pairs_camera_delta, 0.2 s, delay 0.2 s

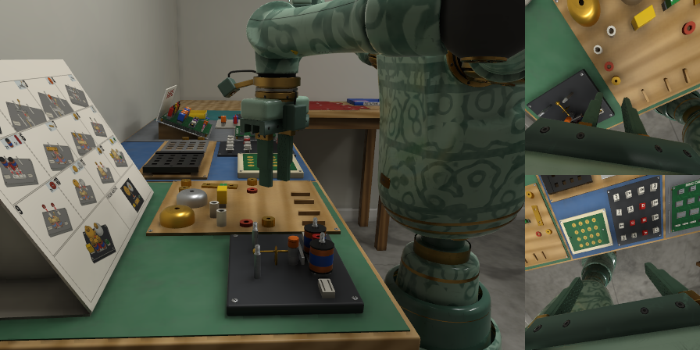R 92 -342 1093, -1 96 27, -6 -27 96, 110. L 20 1 654, -1 96 27, 64 -20 74, 34. Base. Camera 266, 1 -96 -27

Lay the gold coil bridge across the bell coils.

R: position x=+0 y=+0 z=+0 rotation rx=-0.1 ry=+0.0 rz=+0.0 | L: position x=-41 y=-23 z=+81 rotation rx=+0.4 ry=-13.1 rz=-3.4 | base forward=+0 left=+0 turn_left=+0.0
